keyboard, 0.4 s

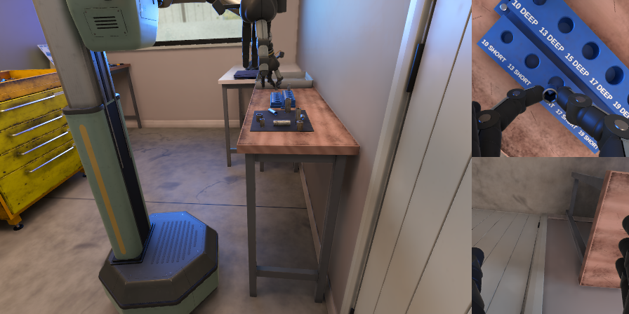R 49 65 605, 0 100 0, -5 0 100, 126, tips 0 -75 145, 23 74 147, 0 74 147, -23 74 147. L 192 240 1293, 29 94 19, 54 0 -84, 8, tips 0 13 144, 23 -84 143, 0 -12 146, -23 -78 145. Base. Camera 1128, -2 44 90, 100 5 0

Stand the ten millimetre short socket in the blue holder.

L> d14 f12 w69 x8
